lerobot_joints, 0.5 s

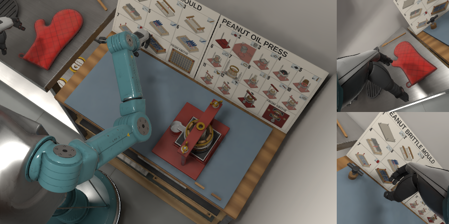R joints 46 16 -40 82 12 -80 44, 594 -156 153, 2 0 -100, 99 -16 2, 32, tips 15 23 124, 24 70 125, 7 71 125. L joints 12 39 -10 131 28 -92 31, 415 281 192, 0 0 -100, -100 0 0, 96, tips 15 12 123, 21 -106 124, 4 -106 125. Torso joints 433. Base. Camera -57 -578 1387, 34 16 -92, 42 -91 -1
{"right_j1.pos": 46.3, "right_j2.pos": 15.6, "right_j3.pos": -40.0, "right_j4.pos": 81.9, "right_j5.pos": 11.7, "right_j6.pos": -80.2, "right_j7.pos": 44.2, "right_grip.pos": 34, "right_thumb_x.pos": 15.3, "right_thumb_y.pos": 23.0, "right_thumb_z.pos": 124.4, "right_index_x.pos": 23.7, "right_index_y.pos": 70.3, "right_index_z.pos": 125.1, "right_middle_x.pos": 6.5, "right_middle_y.pos": 70.6, "right_middle_z.pos": 125.0, "left_j1.pos": 11.8, "left_j2.pos": 39.0, "left_j3.pos": -9.7, "left_j4.pos": 130.7, "left_j5.pos": 27.9, "left_j6.pos": -91.5, "left_j7.pos": 30.6, "left_grip.pos": 100, "left_thumb_x.pos": 15.1, "left_thumb_y.pos": 12.0, "left_thumb_z.pos": 123.1, "left_index_x.pos": 21.2, "left_index_y.pos": -105.7, "left_index_z.pos": 124.2, "left_middle_x.pos": 4.1, "left_middle_y.pos": -106.2, "left_middle_z.pos": 125.3, "t1.pos": 432.6, "forward.pos": 0.0, "left.pos": 0.0, "turn_left.pos": 0.0}

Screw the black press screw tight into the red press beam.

{"right_j1.pos": 55.3, "right_j2.pos": -1.9, "right_j3.pos": -48.1, "right_j4.pos": 53.0, "right_j5.pos": 5.7, "right_j6.pos": -69.0, "right_j7.pos": 52.9, "right_grip.pos": 34, "right_thumb_x.pos": 15.5, "right_thumb_y.pos": 22.7, "right_thumb_z.pos": 124.1, "right_index_x.pos": 23.7, "right_index_y.pos": 69.7, "right_index_z.pos": 125.1, "right_middle_x.pos": 6.5, "right_middle_y.pos": 70.6, "right_middle_z.pos": 125.0, "left_j1.pos": 11.8, "left_j2.pos": 39.0, "left_j3.pos": -9.7, "left_j4.pos": 130.7, "left_j5.pos": 28.0, "left_j6.pos": -91.5, "left_j7.pos": 30.6, "left_grip.pos": 100, "left_thumb_x.pos": 15.1, "left_thumb_y.pos": 11.9, "left_thumb_z.pos": 123.1, "left_index_x.pos": 21.2, "left_index_y.pos": -105.6, "left_index_z.pos": 124.3, "left_middle_x.pos": 4.1, "left_middle_y.pos": -106.1, "left_middle_z.pos": 125.3, "t1.pos": 432.5, "forward.pos": -0.1, "left.pos": -0.1, "turn_left.pos": 0.0}
